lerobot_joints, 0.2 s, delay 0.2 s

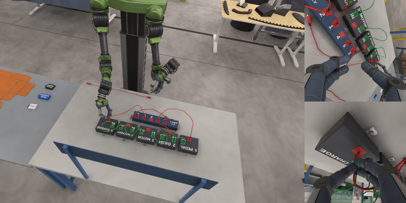R joints -23 27 85 153 58 73, 737 42 88, 46 42 -78, -80 58 -16, 0, tips 0 -5 144, 12 6 146, -12 9 145. L joints 35 20 130 65 -93 144, 544 341 263, 53 -25 -81, 62 -54 57, 23, tips 0 20 145, 12 -19 146, -12 -20 147. Torso joints 587. Base. Camera 1399 439 1203, -63 -7 -78, -22 97 8
{"right_j1.pos": -22.8, "right_j2.pos": 27.5, "right_j3.pos": 85.3, "right_j4.pos": 153.3, "right_j5.pos": 58.0, "right_j6.pos": 73.0, "right_grip.pos": 0, "right_thumb_x.pos": 0.0, "right_thumb_y.pos": -5.0, "right_thumb_z.pos": 143.5, "right_index_x.pos": 11.5, "right_index_y.pos": 5.9, "right_index_z.pos": 145.7, "right_middle_x.pos": -11.5, "right_middle_y.pos": 9.2, "right_middle_z.pos": 145.3, "left_j1.pos": 35.3, "left_j2.pos": 19.6, "left_j3.pos": 130.1, "left_j4.pos": 64.5, "left_j5.pos": -92.6, "left_j6.pos": 144.3, "left_grip.pos": 18, "left_thumb_x.pos": 0.0, "left_thumb_y.pos": 20.3, "left_thumb_z.pos": 145.5, "left_index_x.pos": 11.5, "left_index_y.pos": -19.3, "left_index_z.pos": 146.4, "left_middle_x.pos": -11.5, "left_middle_y.pos": -19.6, "left_middle_z.pos": 146.9, "t1.pos": 587.0, "forward.pos": 0.0, "left.pos": 0.0, "turn_left.pos": 0.0}

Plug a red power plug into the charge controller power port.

{"right_j1.pos": -23.0, "right_j2.pos": 27.2, "right_j3.pos": 84.4, "right_j4.pos": 152.9, "right_j5.pos": 57.1, "right_j6.pos": 73.7, "right_grip.pos": 0, "right_thumb_x.pos": 0.0, "right_thumb_y.pos": -3.4, "right_thumb_z.pos": 143.3, "right_index_x.pos": 11.5, "right_index_y.pos": 4.7, "right_index_z.pos": 145.1, "right_middle_x.pos": -11.5, "right_middle_y.pos": 8.8, "right_middle_z.pos": 145.4, "left_j1.pos": 35.2, "left_j2.pos": 19.7, "left_j3.pos": 129.9, "left_j4.pos": 64.5, "left_j5.pos": -92.5, "left_j6.pos": 144.2, "left_grip.pos": 18, "left_thumb_x.pos": 0.0, "left_thumb_y.pos": 19.7, "left_thumb_z.pos": 145.0, "left_index_x.pos": 11.5, "left_index_y.pos": -19.0, "left_index_z.pos": 146.4, "left_middle_x.pos": -11.5, "left_middle_y.pos": -19.8, "left_middle_z.pos": 146.6, "t1.pos": 586.7, "forward.pos": 0.0, "left.pos": 0.1, "turn_left.pos": 0.0}
